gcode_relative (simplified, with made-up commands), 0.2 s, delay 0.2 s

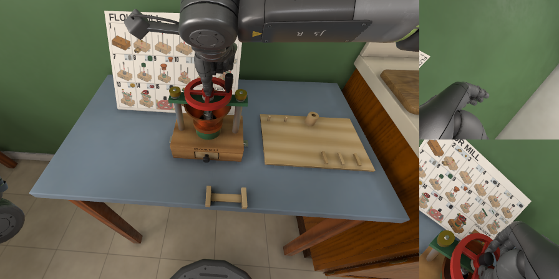R 504 33 1015, 4 -2 -100, 100 -1 4, 9, tips 15 30 124, 16 63 125, 7 45 62, -10 43 56, -22 42 51. L 308 442 1122, 0 0 100, -97 -26 0, 96, tips 15 11 123, 21 -104 125, 4 -105 125, -12 -105 122, -28 -103 103. Base. Head 4 45. Camera 131 7 1292, 62 4 -79, 6 -100 -1

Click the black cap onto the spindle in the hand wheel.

T1 G91 G1 X0.4 Y0.0 Z-0.2 A0.0 B0.0 C0.0 S21.3
T1 M100 (thumb) -0.1 -5.9 0.0
T1 M100 (index) 0.1 5.8 -0.2
T1 M100 (middle) 0.1 -0.7 5.5
T1 M100 (ring) 0.2 -2.1 4.0
T1 M100 (little) 0.1 -2.0 3.6
T2 G91 G1 X0.5 Y0.0 Z-0.2
